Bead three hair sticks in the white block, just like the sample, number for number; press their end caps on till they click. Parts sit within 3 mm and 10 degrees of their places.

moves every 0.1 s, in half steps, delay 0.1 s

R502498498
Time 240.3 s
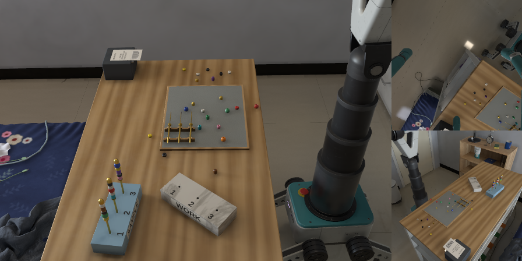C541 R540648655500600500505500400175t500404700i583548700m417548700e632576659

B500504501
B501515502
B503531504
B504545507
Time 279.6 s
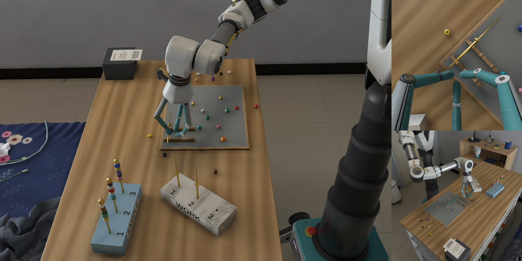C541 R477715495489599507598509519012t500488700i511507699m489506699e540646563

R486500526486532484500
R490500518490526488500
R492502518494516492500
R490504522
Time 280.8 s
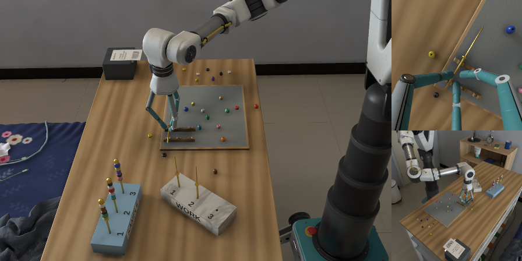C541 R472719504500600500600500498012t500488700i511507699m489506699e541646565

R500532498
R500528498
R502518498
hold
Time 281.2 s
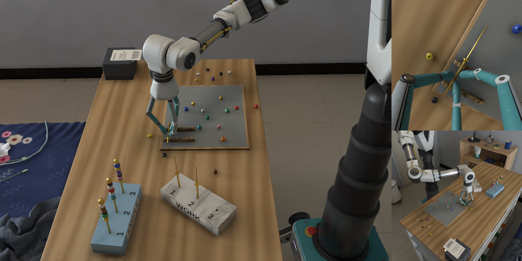C541 R472724504501600500600499498012t500488700i511507699m489506699e542647564

hold
hold
Rt500503500i498498500m502499500
Rt500506500i496497500m504498500
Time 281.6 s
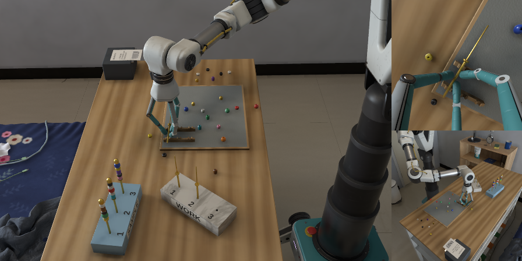C541 R472725504501600500600499498011t500488700i510506699m489506699e542648564

hold
Rt500501499i496497500m499500500
Rt500500499i495496500m499500500
Ri495496499
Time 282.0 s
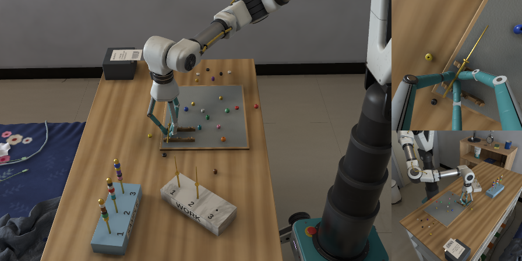C541 R472725504500600500600500498007t500489700i507505700m491506699e542648564

Rt500507498i496497497m505496498
Rt500510497i494496496m509495497
Ri496496497m508495497
Ri496494498m505495498
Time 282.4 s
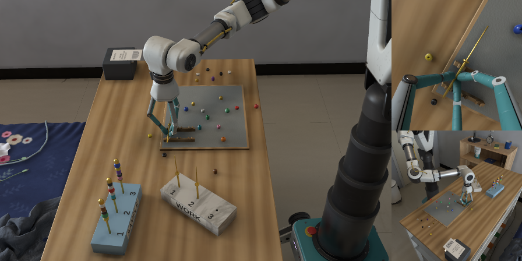C541 R472725504500600500600500498003t500491699i505505699m494505699e542648564

Rt500507498i496493498
R502494498m503495499
hold
R502490498
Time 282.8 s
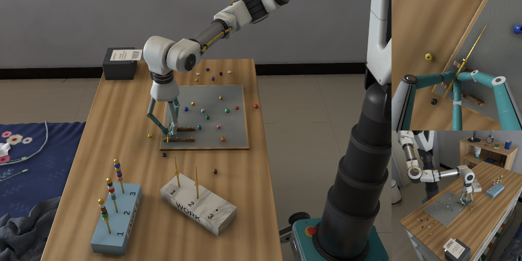C541 R472724504500600500600500498003t500491700i505504699m494505699e542647564

hold
R502492498
Rm503494498
hold
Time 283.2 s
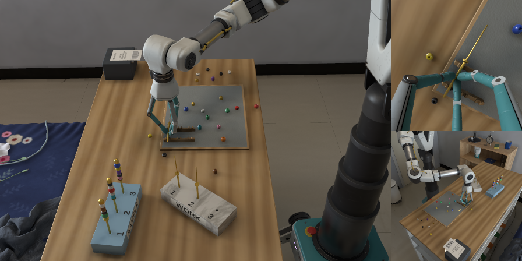C541 R472724504500600500600500498003t500491700i505504699m494505699e542647564

Ri497493498
hold
R502492498
R504472494i494496497m506496497
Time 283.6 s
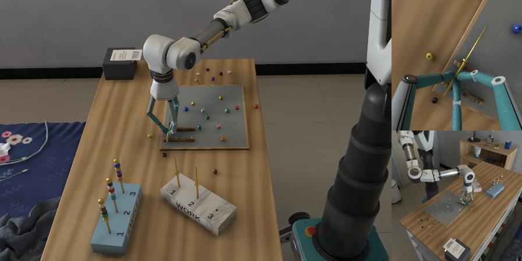C541 R472723504500600500600500498003t500491700i505504699m494504699e541647564

R506448488e496492502
R512432476502498502500
R518434466502494504500
R518448464508486510500
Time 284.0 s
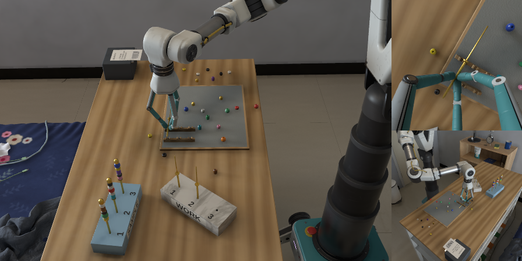C541 R474714501499600500600501499002t500491700i505505699m494505699e540646564

R518464468512478518500
R520472466516472522500
R522474462516468524500
R526470452516466524500
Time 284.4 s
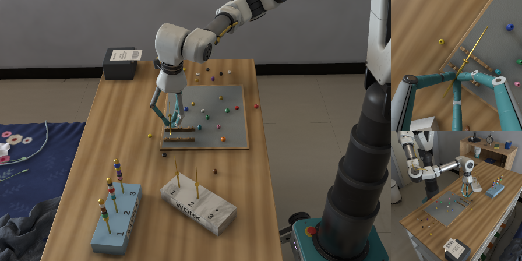C541 R476708496487599507598512515002t500491700i505505699m494505699e539645564

R528470446518466526500
R532468442518466526500
R532466440518466526500
R532466440518466526500
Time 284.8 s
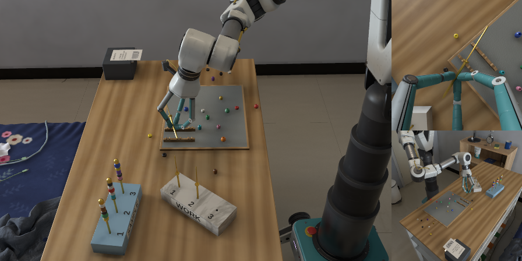C541 R479703487470594513590524536002t500491700i505505699m494505699e538645560

R530466442518466526500
R532468442518466526500
R532468442516466526500
R532468442516466526500
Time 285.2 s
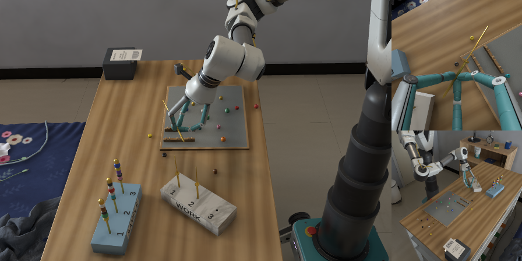C541 R483697477453587515576532556002t500491700i505505699m494505699e535645555

R532470444518466526500
R530470444518466528500
R530470446518466528500
R528472448518466526500
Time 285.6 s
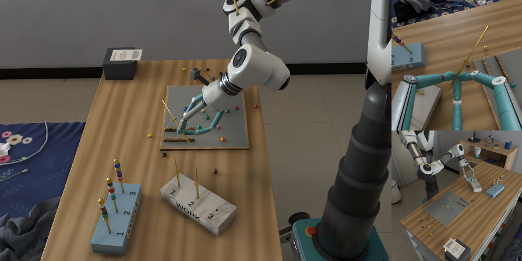C541 R487691467436576512557536574002t500491700i505505699m494505699e532644549

R528474450518466526500
R526478452518466526500
R526482454516466526500
R524484458516468526500
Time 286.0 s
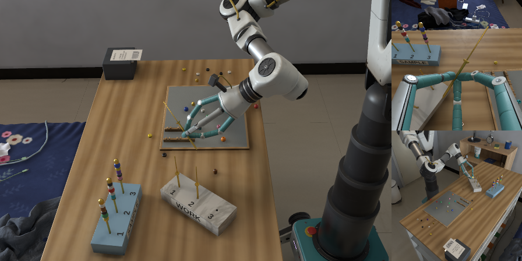C541 R490687459424564505535535587002t500491700i505505699m494505699e529642543

R526486456516468524500i495494497
R528484448516468524500
R530482438516468524500
R534484430516468526500
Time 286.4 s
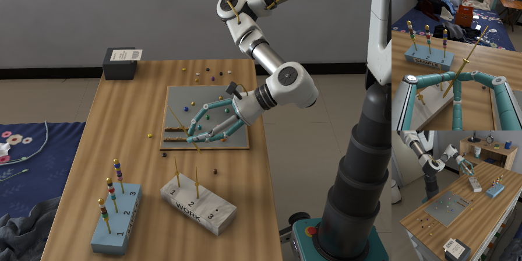C541 R494684450415552495512529595002t500491700i505504699m494505698e526640538

R534488430518468526500
R534494432518466526500
R530498436518466526500
R528502440518466526500
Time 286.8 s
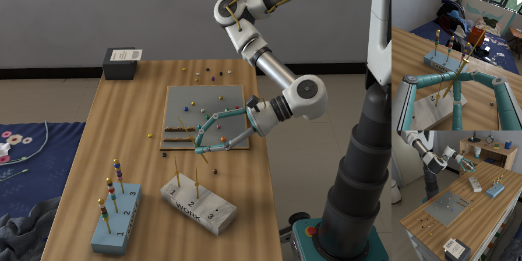C541 R499681437410540483489519598002t500491700i505504699m495505698e524638528

R528506444516466526500
R524510452516466524500
R520514460516470522500
R516514470512476518500
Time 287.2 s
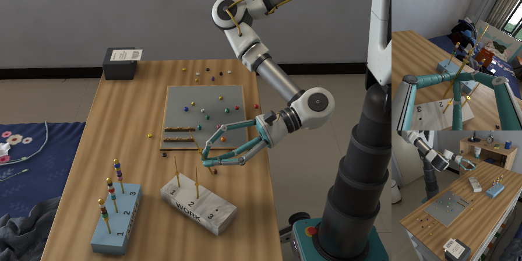C541 R503682427410528468469506595002t500491700i505504699m495505698e522635522

R512520476508482512500
R512538478504490506500
R510560478e520538484
R510586482e538570498
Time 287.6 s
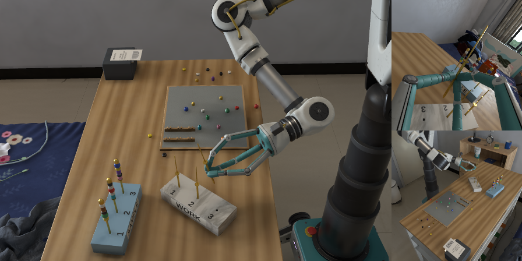C541 R505688423411525462461501592002t500491700i505504699m495505698e523637519

R506598490e544576508
R504590496e544572516
R502570500e536556518
R502540500e524536516
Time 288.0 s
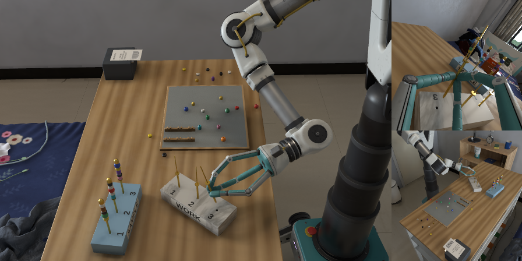C541 R505704422411525462461501592002t500491700i505504699m495505698e530649521

hold
hold
hold
R504504498
R508508500
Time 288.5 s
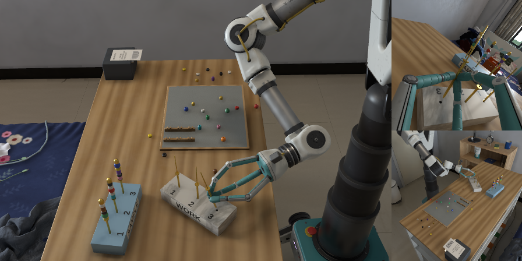C541 R505706422411525462461501592002t500491700i505504699m495505698e532652522

R510512500
R510510500
hold
hold
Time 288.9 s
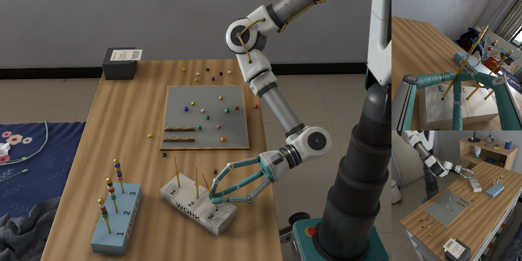C541 R506708422411525462461501592002t500491700i505504699m495505698e533653522

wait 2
R502502500
R500504500
R498504500
R498502498
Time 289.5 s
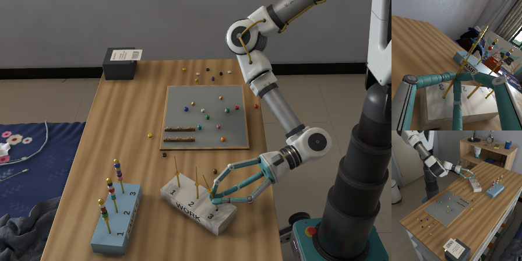C541 R506709423411525462461501592002t500491700i505504699m495505698e533653522

R498502498
hold
R500504498
R502504498
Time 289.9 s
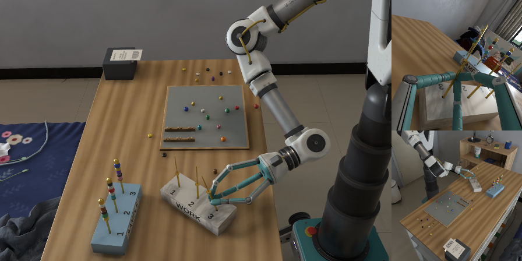C541 R506710423411525462461501592002t500491700i505504699m495505698e533653522

R504504498
R504504498
R504504498
R504504498
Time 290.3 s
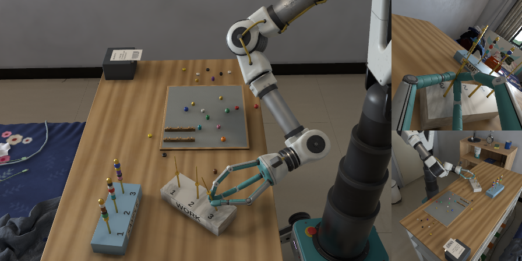C541 R506711422411525462461501592002t500491700i505504699m495505698e533654521

hold
R502500500502500502500
hold
hold
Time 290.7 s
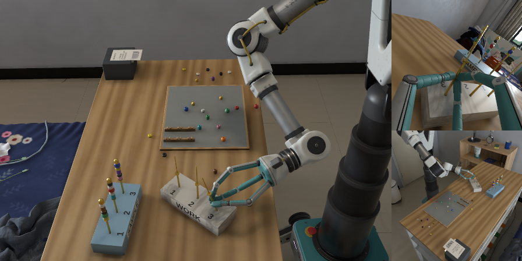C541 R506711423411525462461500592002t500491700i505504699m495505698e534654521

R502498498500500500500
R504498498
R510502500502500496500
R516506502504500492500i495495497m504496498
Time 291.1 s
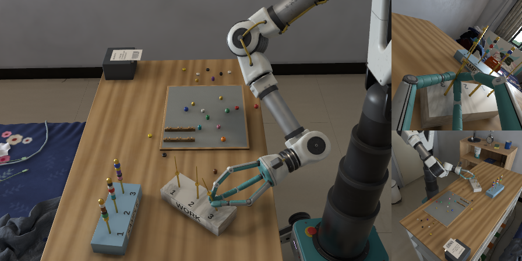C541 R506711423411525462461500592002t500491700i505504699m495505698e534654521

R514506502506500486500
R508504502508500482500
R502500500508500478500
R502500498510500476500
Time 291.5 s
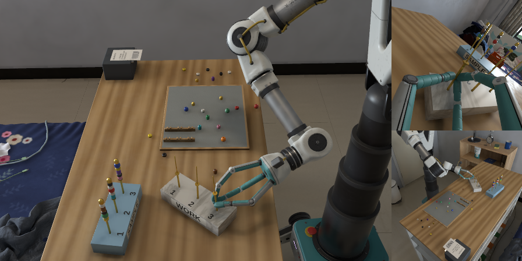C541 R508713423413533463461500592002t500491700i505505698m494505698e533653523

R502500498510500476500i496495498
R500500496510500478500
R500500498510500478500
R500500496510500478500
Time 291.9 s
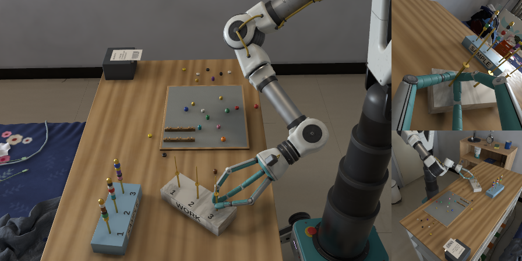C541 R508714423419547466461500592002t500491700i505504698m494505698e531650525

R500500498510500480500
R500498498508500484500
R500500498
R502500498502500494500
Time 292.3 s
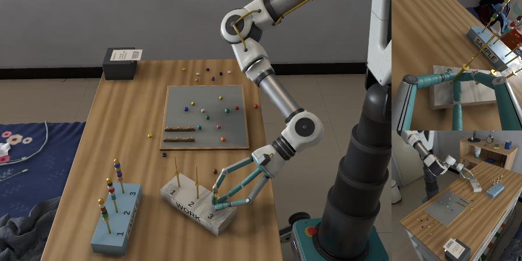C541 R508715423425558468461500592002t500491700i505504698m494505698e529647525

hold
hold
hold
Rt500503499i498498499m502498499
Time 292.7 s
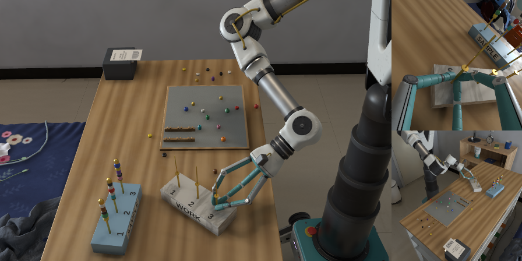C541 R508716423426559469461500592002t500491700i505504698m494505698e529647525

Rt500499500i500500501m500500501
Ri501500500m499500500
Rt500499500i501501500m499501500
Rt500498500i502501499m498501499
Rt500498500i502501500m498501500
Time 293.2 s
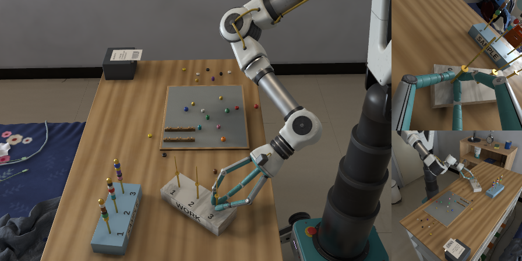C541 R508716423426559469461500592005t500489700i506505699m493506699e529647525

Rt500497500i502501500m498501500
Rt500499500i503501501m498500501
R512492504m498500501
R532482512i503500501
R544468518m499500500
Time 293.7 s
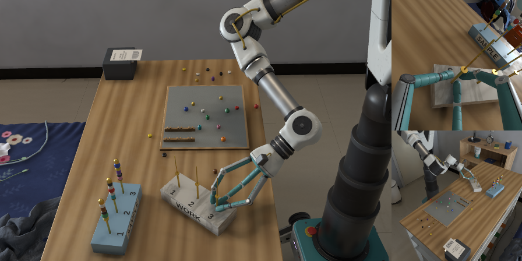C541 R509715424426559468461500592011t500487700i509507699m490506699e529647526

R542456516m499500500
R528450510500502498500
R514450502502506492500
R504452496504512482500e484476490
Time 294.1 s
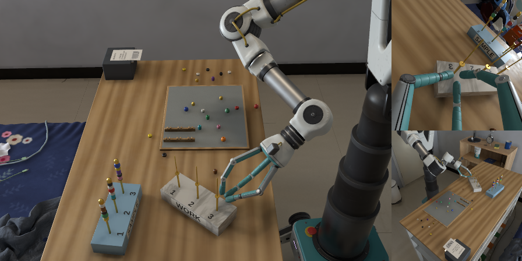C541 R515708426426560469461501592012t500487700i511506699m489506699e528646527

R498454494506518472500e476460478
R496454492508522466500e464438470
R498452494508522462500e458418466
R498448494508524460500e456402466
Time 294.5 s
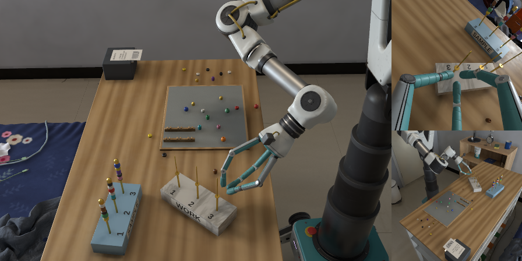C541 R515701427434572478471503596012t500487700i511506700m489506699e523637522

R498442494508524460500e458394470
R496442494508524460500e466402476
R498446494508524460500e478430486
R496452496508524460500
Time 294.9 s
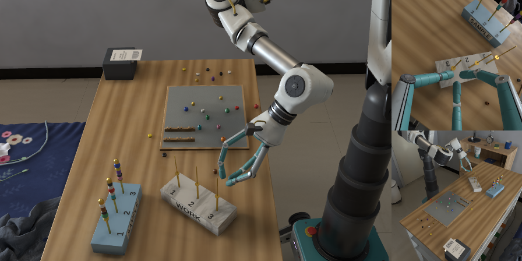C541 R515693426451586489486504599012t500487700i511506700m489506699e517621518

R496458496508524460500
R496464496508520464500
R498472496506516470500
R500476496504510480500
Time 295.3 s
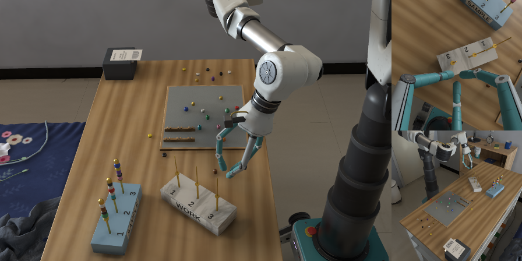C541 R516687427471596499500501600012t500487700i511506700m489506699e516617516

R500472498e496480498
R502474498e494470498
R502480498e494472500
hold
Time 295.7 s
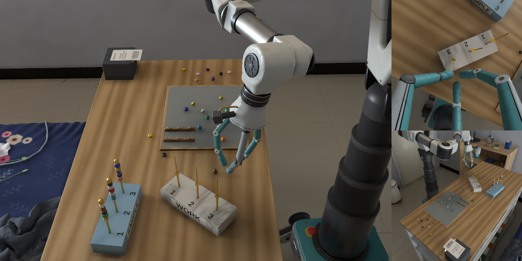C541 R516683427477597501503500600012t500487700i511506700m489506699e515612516

hold
hold
Rt500499500i501501500m499500500
Rt500488503i511506503m489506503
Rt500461506i534520507m466519507
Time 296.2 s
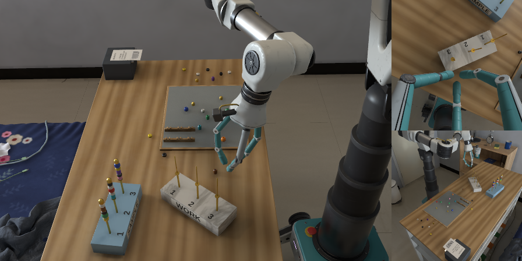C541 R516682427477597501503500600014t500486700i511507700m488507700e515612516

Rt500439504i555532504m445532504
Rt500438497i558534497m442534497
Rt500456493i540523493m460523493
hold
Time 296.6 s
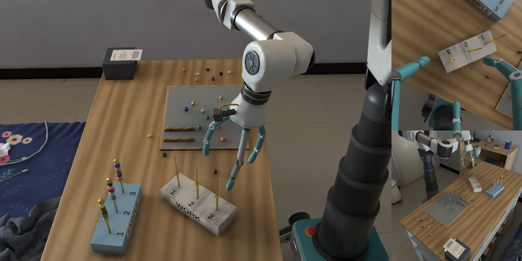C541 R516682427477597501503500600154t500417703i573542704m427542703e515612516

hold
hold
R490500516t500503500i498499500m502499500
R478502530500502500500t500509500i493496500m507496500
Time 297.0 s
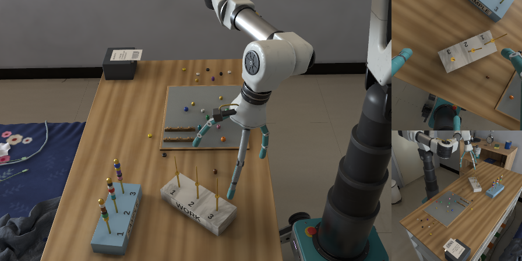C541 R516682427477597501503500600175t500404699i583548700m417548700e515612516

R472504536500510500500t500512500i490494500m510495500
R478504530498518498500t500512500i491495499m509495499
R480506526498524498500t500512500i491495499m509495499
R478508528496530496500t500512500i491494500m509494500
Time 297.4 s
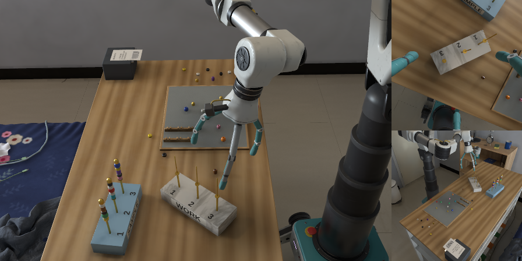C541 R511683433478597501510501599152t500419700i572542700m428542700e515612523

R468514540496532496500t500512500i490494500m511494500
R458518554496536496500t500512500i489494500m511494500
R450522568496538496500t500512500i490494500m510494500
R444524574496542496500t500512500i490494500m511494500
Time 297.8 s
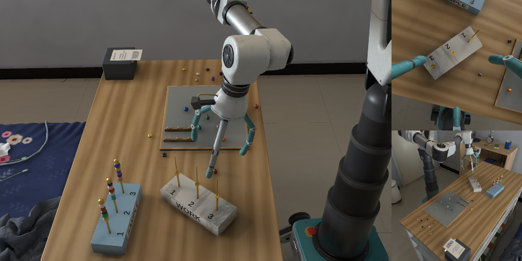C541 R506686440481598503529503596121t500435700i559534699m442534699e516615531

R440526578496544494500t500512500i490494500m511494500
R440526578494546494500t500512500i490494500m511494500
R438526578494546494500t500512500i490494500m510494500
R440526578496544496500t500512493i490494500m510494499
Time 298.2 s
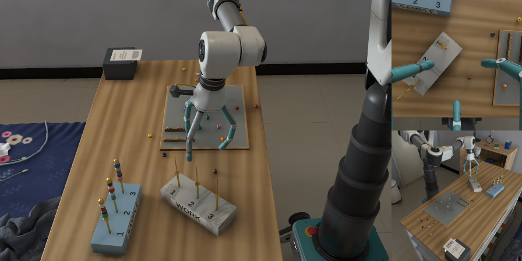C541 R495690454485599504554504584091t500450700i546527699m455526699e519618543

R440526578496544496500t500512482i490494493m510494490
R440526578496544496500t500512472i490494483m510494481
R438526580496544496500t500511476i490494473m510494471
R438526580494544496500t500511486i490495475m509495478
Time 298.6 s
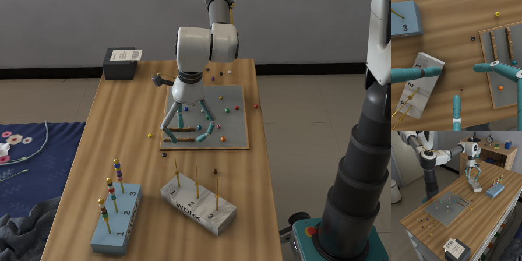C541 R485695468490599505574504567056t500468676i531518687m470518685e522620552

R438524578494544496500t500510496i491495485m509495488
R440526580494544496500t500506499i491495495m508495497
R440526580496544496500t500505500i495497500m505497500
R440526580496544496500t500503500i496497500m504497500
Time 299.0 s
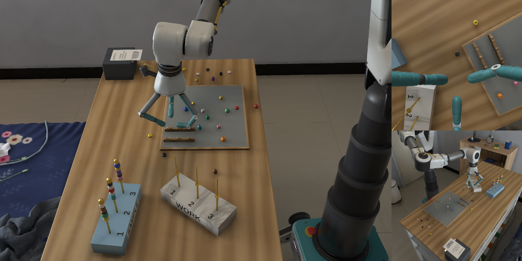C541 R474700482494600503589504545031t500479667i520511668m481511668e525621559

R440524580496546496500t500502499i499499499m502499499
R442524576494544496500t500503498i496498498m504497498
R452522564496542496500t500501500i499500500m501500500
R464522550496538496500t500503499i496498499m503498499
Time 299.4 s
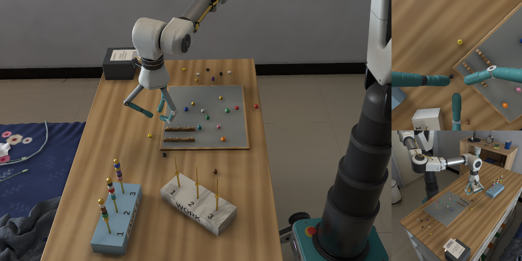C541 R464705496498600501598502519023t500482666i516509666m485509666e527623563

R476518532496530498500t500499501i500500501m499501501
R482520524498520498500
R482538524500510500500
R482564524
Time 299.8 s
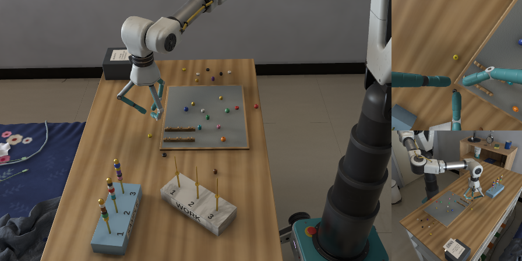C541 R459709502500600499600500502023t500482667i515509667m484509667e528624562

R486588518
R494596510
R500586502
R502564500
